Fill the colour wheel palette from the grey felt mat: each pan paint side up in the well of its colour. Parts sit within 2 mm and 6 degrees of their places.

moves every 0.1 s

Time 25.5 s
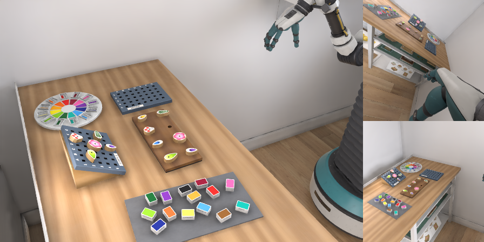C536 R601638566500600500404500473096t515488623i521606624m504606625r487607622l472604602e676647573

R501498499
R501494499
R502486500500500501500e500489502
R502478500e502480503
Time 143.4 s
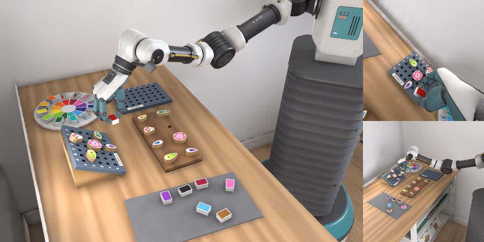C536 R450648456500600500423500436019t516530624i524564625m506564625r490542559l478540554e532621517

hold
Ri499495499l500501498 B502497496
Rr500501498 B508489483
Rt500510497i499494498m500495498l500500499 B515477467
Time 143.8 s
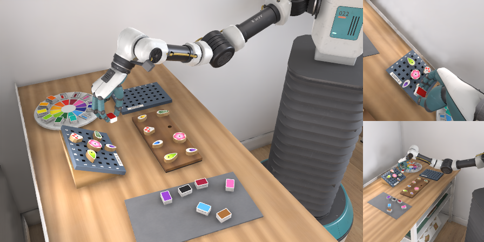C536 R447647460499600500422500437018t516531624i524564625m506564624r490543557l478542552e529620519

B522466452
R496502501499500499500 B527459441
Rt501511497 B529455436
Rt501512497i499494499 B527456438
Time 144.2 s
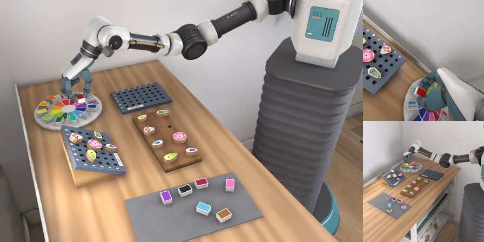C536 R414649490501600499413500451018t516531624i524563625m506564624r490543556l478541551e506620535

Rm500494499 B525460443
B520468453
B513479468
Rt501509498i499495499m499496498 B505492487
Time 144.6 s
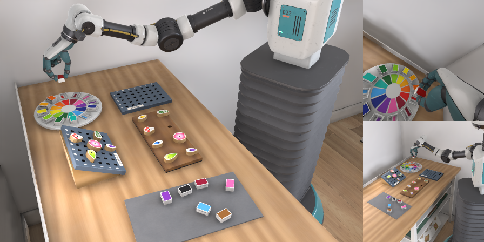C536 R392649521501600499407500464017t516531624i524564625m507564625r490543556l478541551e490621552

Rt501508498i500496499
Rt500506499i500497499m499497499
Rt500506499m500498499r500499501
Rt500505499l501500501
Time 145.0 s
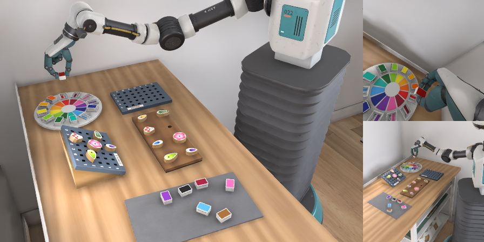C536 R394647521500600499406500465018t516530625i524564625m506564625r490543556l478541551e490621552

Ri500498499r500499502l501499502
R501498500t500505499r500499502
Rm500498500r500499502l501499502
hold
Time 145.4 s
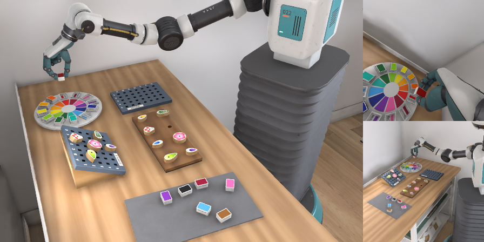C536 R393648521500600499406500465019t515530625i524564625m506564625r490541558l479540553e490621552

Rt501506498m500498499r500500501
hold
R500501502500499500500
R496506507500496500500t500507498i499496499m500497499
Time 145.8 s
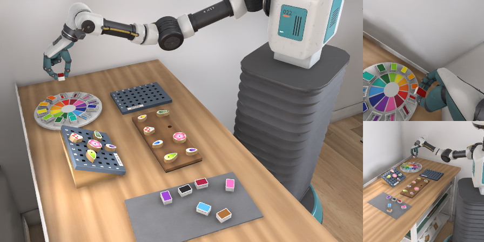C536 R393648521500600499407500464019t516531624i524564625m506564625r490541559l479540554e490620552

R494515510500495500500t500510498i499495499m500495499r500501498l500501499
R495525508500495501500t501512497i499494499m500494498l500501498
R498530505501495501500r500501498
R501528503t501510497m500495498r499501498l500501498
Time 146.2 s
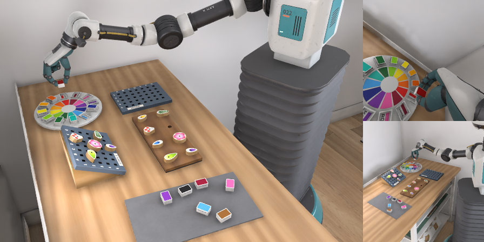C536 R390659525500600500410500457018t516531624i524564625m506564625r490542558l478541552e489619552

R502521501500499500500t501508498i499496499m500496499
R503514500t501507498
R502507499t500506499i499497499m499497499
R503503500r500500501l501499501
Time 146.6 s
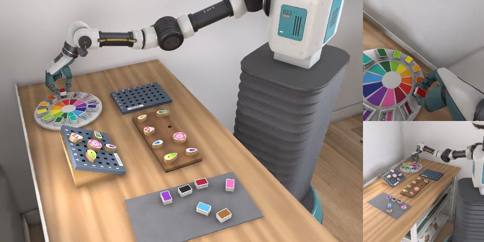C536 R390666525500600500410500456018t516531624i524564625m506564625r489543556l478542551e490620551

R503500500t500505499r500499501
Ri500498499m500498499r500499502l501499502
hold
Rt500504499r500500502
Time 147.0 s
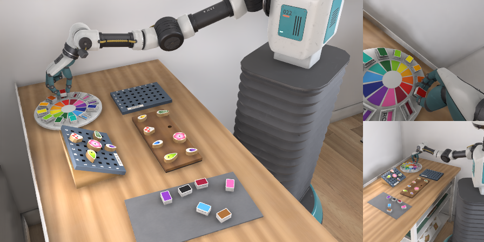C536 R390667525500600500410500456019t516530625i524564625m506564625r490542558l479541553e490621551

Rt500505498l500500501
Rt500506498
Rt501508498i500497500m500497499
Rt501510497i499495499m500496498r500500498l500500499
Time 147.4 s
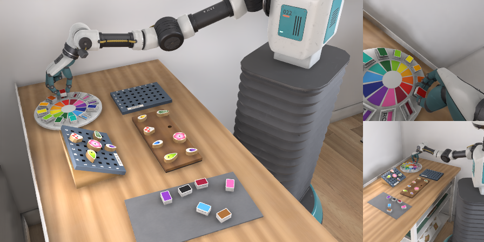C536 R390667525500600500410500456019t516530624i524564625m506564625r490542559l478541554e490621551

Rt501511497i499494499m500495498l500501498
Rr500501497
R502497501
Rt500509498l501500499
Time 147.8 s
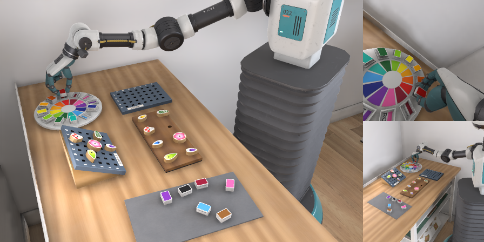C536 R390667525500600500410500456018t516531624i524564626m506564625r490543557l478542552e490620551

R503497501
Ri500495499m500496499
Rt501508498i500496499
Rt501507498i500497499m500497499
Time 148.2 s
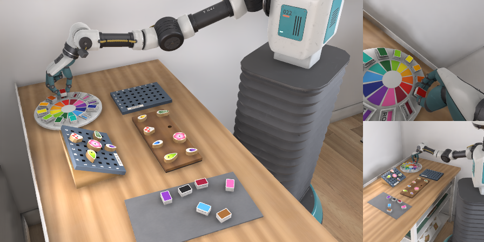C536 R390667525500600500410500456018t515531624i524563626m506564625r490543556l478542551e490621551

R502500500500499500500t501506499
R503501500t500505499m500497499r500500501l500500501
R503502500500499500500i499497499r500499501
R503502501i499498499m500498499r500499502
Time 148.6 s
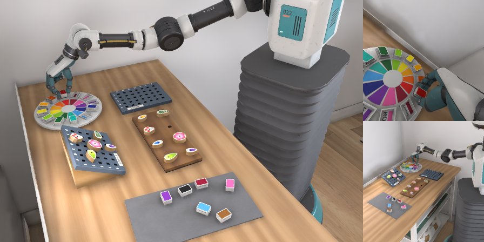C536 R390668525500600500411500455018t515530625i524563625m506564625r490543557l478541552e490620551

R503500500l501499501
R503500500l501499501
Rt501507498i500497499
Rt501508498m499497499
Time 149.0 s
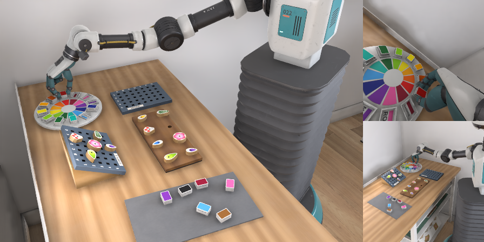C536 R390669525500600500411500455019t515530625i523564625m506564625r490542558l479541553e490620551

Ri500496499r500501499l500501499
Rt501509498m500496499r500501498
Ri499495499
Rt500505499i499497499m500498499
Rt500501500i500499500m499500500r500499501l500499501
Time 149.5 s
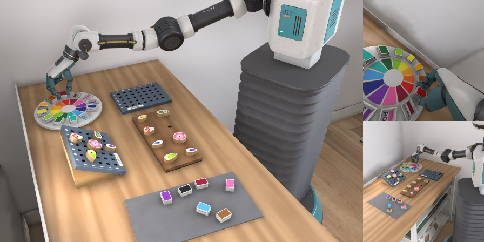C536 R390669525500600500411500455018t516531624i524564625m506564625r490543557l478541552e490620551

Rt500498500i500502500m499502500
Rt500496500i500504500m500504500
Ri500504500m500504500
Rt500496500i500502500m500502500r500500501
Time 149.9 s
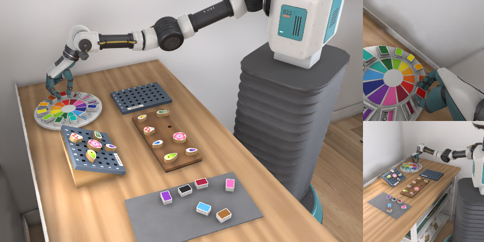C536 R390669525500600500411500455025t515527625i524567625m506568625r490542558l478540553e490620551

Ri500501500m500501500r500499504l501499503
Rr500499504l501499504
R503493501m501500500r500500504
R503482501r500500503l500500503
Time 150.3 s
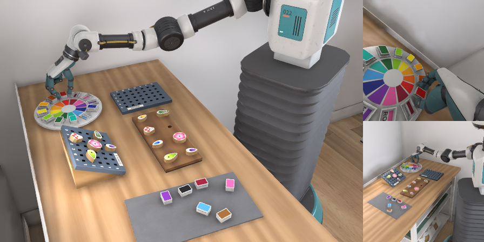C536 R390668525500600500411500455028t515525625i524568625m506569625r490541562l479539556e490620551

R504469499
R508457494500499501500r500500502l500500502
R515454485500498501500r500500502
R524461474500498500500
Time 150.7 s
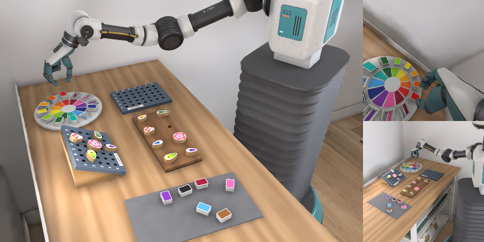C536 R392653522499600500411499454028t515525625i524568625m506569625r490541565l478539559e490621554

R531471465r500499501
R535479461500498500500
R534486462
R530492466
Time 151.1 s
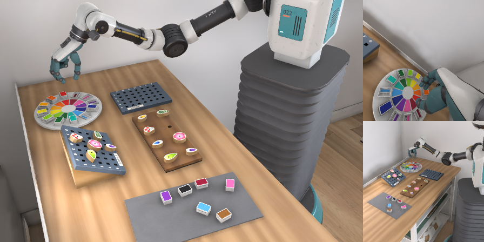C536 R404645509499600500412499452028t515525625i524568625m506568625r490540566l478539559e494628550

R524495473500499499500
R517497481
R510498489
hold
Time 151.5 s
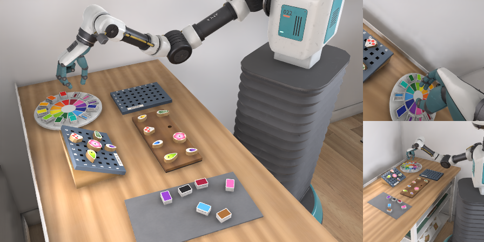C536 R413643498500600500413500451028t515525625i524568625m506568625r490540566l478539559e497631545

R503498500
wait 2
R501498500
hold
B500501503
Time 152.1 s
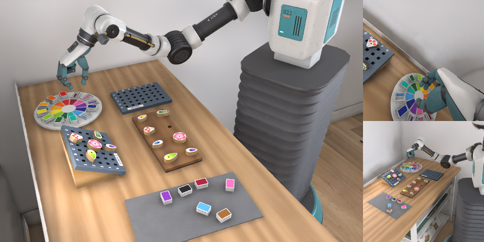C536 R413644498500600500413500451028t515525625i524568625m506568625r490540566l478539559e497631545

B499506511
B496513524
B494521538
B492527550
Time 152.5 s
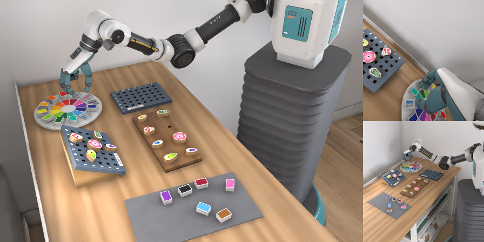C536 R421644483500600500416500445028t515525625i524568625m506568625r490540566l478539559e502631535

B491532559
B490536566
B489538571
B488539573
